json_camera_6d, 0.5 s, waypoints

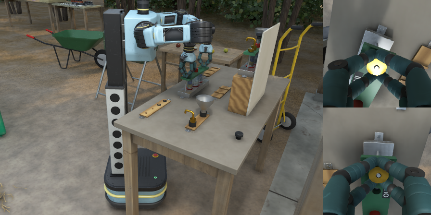R 147 -192 1491, -2 89 45, -87 -24 42, 0, tips 19 -5 131, 19 6 131, -19 11 131, -19 -7 131. L 276 -281 1673, -3 89 45, 98 12 -17, 0, tips 19 5 129, 19 -7 130, -19 -7 129, -19 5 130. Base. Camera 1481, 3 -89 -46
{"right": {"position": [0.147, -0.192, 1.491], "rotation": [-0.485, 0.387, -0.784, -0.874, -0.237, 0.424], "gripper": 0.000, "thumb": [0.019, -0.005, 0.131], "index": [0.019, 0.006, 0.131], "middle": [-0.019, 0.011, 0.131], "ring": [-0.019, -0.007, 0.131]}, "left": {"position": [0.276, -0.281, 1.673], "rotation": [0.202, -0.439, 0.875, 0.979, 0.116, -0.167], "gripper": 0.000, "thumb": [0.019, 0.005, 0.129], "index": [0.019, -0.007, 0.130], "middle": [-0.019, -0.007, 0.129], "ring": [-0.019, 0.005, 0.130]}, "base": [0.000, 0.000, 0.000]}

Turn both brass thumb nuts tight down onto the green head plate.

{"right": {"position": [0.147, -0.193, 1.492], "rotation": [-0.990, -0.085, 0.115, 0.141, -0.447, 0.884], "gripper": 0.000, "thumb": [0.018, 0.005, 0.126], "index": [0.019, -0.009, 0.123], "middle": [-0.019, -0.005, 0.123], "ring": [-0.019, 0.009, 0.123]}, "left": {"position": [0.277, -0.282, 1.673], "rotation": [0.987, -0.051, 0.154, 0.161, 0.451, -0.878], "gripper": 0.000, "thumb": [0.019, 0.000, 0.126], "index": [0.019, 0.007, 0.123], "middle": [-0.019, 0.006, 0.123], "ring": [-0.019, -0.007, 0.123]}, "base": [0.000, 0.000, 0.000]}
